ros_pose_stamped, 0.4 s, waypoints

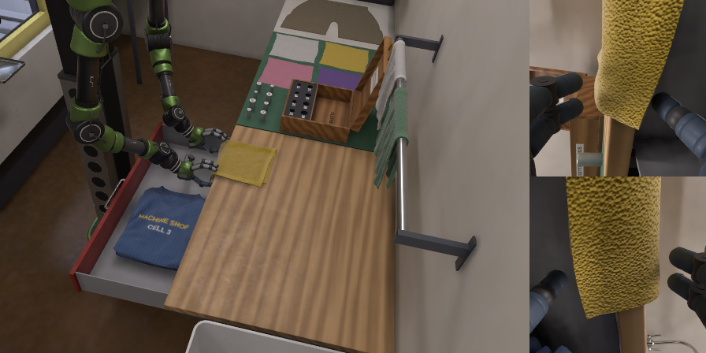R 399 -102 798, 100 6 -3, 4 0 100, 82, tips 0 -51 146, 12 49 147, -12 49 147. L 384 77 816, 100 -5 -7, -7 0 -100, 56, tips 0 37 145, 12 -36 146, -12 -36 146. Base. Camera 767 -1342 2128, -9 70 -71, 97 21 9
right_pose: {position: {x: 0.3991, y: -0.1018, z: 0.7976}, orientation: {x: 0.494, y: 0.523, z: 0.506, w: 0.476}}
right_gripper: {position: 0.0823}
right_thumb: {thumb_x: 0.0000, thumb_y: -0.0506, thumb_z: 0.1456}
right_index: {index_x: 0.0115, index_y: 0.0488, index_z: 0.1465}
right_middle: {middle_x: -0.0115, middle_y: 0.0487, middle_z: 0.1466}
left_pose: {position: {x: 0.3843, y: 0.0773, z: 0.8162}, orientation: {x: -0.504, y: 0.529, z: -0.494, w: 0.471}}
left_gripper: {position: 0.0556}
left_thumb: {thumb_x: 0.0000, thumb_y: 0.0369, thumb_z: 0.1454}
left_index: {index_x: 0.0115, index_y: -0.0360, index_z: 0.1462}
left_middle: {middle_x: -0.0115, middle_y: -0.0357, middle_z: 0.1463}
base: {forward: 0.0000, left: 0.0000, turn_left: 0.000}

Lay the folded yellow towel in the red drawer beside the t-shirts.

right_pose: {position: {x: 0.3963, y: -0.1018, z: 0.8045}, orientation: {x: 0.494, y: 0.523, z: 0.505, w: 0.477}}
right_gripper: {position: 0.0686}
right_thumb: {thumb_x: 0.0000, thumb_y: -0.0431, thumb_z: 0.1456}
right_index: {index_x: 0.0115, index_y: 0.0416, index_z: 0.1465}
right_middle: {middle_x: -0.0115, middle_y: 0.0415, middle_z: 0.1466}
left_pose: {position: {x: 0.3837, y: 0.0773, z: 0.8180}, orientation: {x: -0.504, y: 0.529, z: -0.494, w: 0.471}}
left_gripper: {position: 0.0426}
left_thumb: {thumb_x: 0.0000, thumb_y: 0.0296, thumb_z: 0.1455}
left_index: {index_x: 0.0115, index_y: -0.0298, index_z: 0.1462}
left_middle: {middle_x: -0.0115, middle_y: -0.0295, middle_z: 0.1463}
base: {forward: 0.0001, left: -0.0006, turn_left: 0.000}
